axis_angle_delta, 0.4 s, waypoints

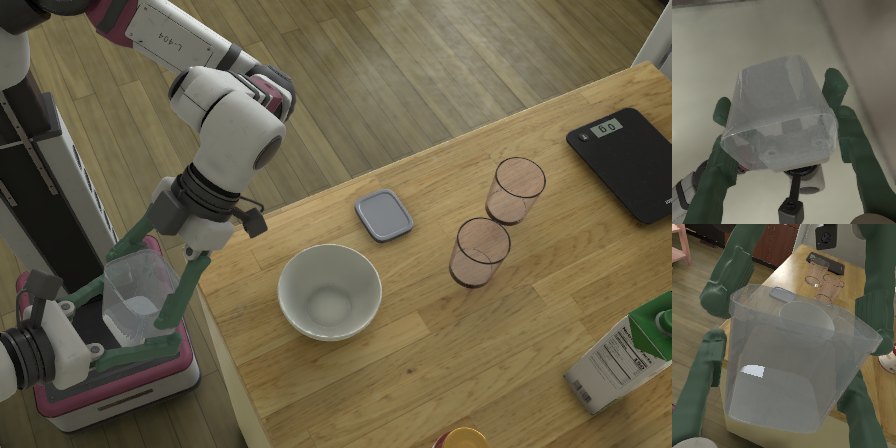R 474 178 198, -27 87 -41, 95 31 1, 100. L 469 190 242, 23 -69 -69, 95 30 2, 88. Camera 837 235 888, -48 24 -84, 38 92 5

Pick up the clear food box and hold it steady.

right position: -0.4 1.4 -0.7; rotation: -0.22 -0.02 -0.98 0.3; gripper: 6.6
left position: 0.0 -0.1 0.0; gripper: 8.2
